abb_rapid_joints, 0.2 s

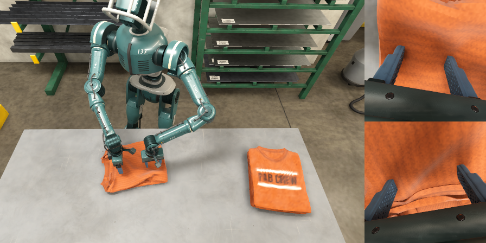R joints 69 -17 -94 33 77 -74 -73, 518 97 836, 2 0 -100, 82 57 2, 90. L joints 59 50 -85 95 68 -73 -97, 441 254 820, 1 -1 -100, 57 -82 1, 60. Torso joints 456. Base. Camera 953 609 1974, -58 -22 -79, -39 92 3
T_ROB_R: MoveAbsJ [69.4,-17.1,-94.5,32.5,76.7,-73.6,-72.6], vmax, fine, tool0;
T_ROB_R: g_MoveTo 90.1;
T_ROB_L: MoveAbsJ [58.8,50.1,-85.0,95.4,67.7,-72.7,-97.3], vmax, fine, tool0;
T_ROB_L: g_MoveTo 60.2;
Set_torso [455.9];
Set_base [0.0,0.0,0.0];

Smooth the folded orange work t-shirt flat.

T_ROB_R: MoveAbsJ [69.3,-17.5,-94.4,31.7,76.8,-73.4,-73.1], vmax, fine, tool0;
T_ROB_L: MoveAbsJ [58.6,49.8,-85.2,94.8,67.8,-72.6,-97.6], vmax, fine, tool0;
T_ROB_L: g_MoveTo 60.4;
Set_base [-0.1,0.1,0.0];
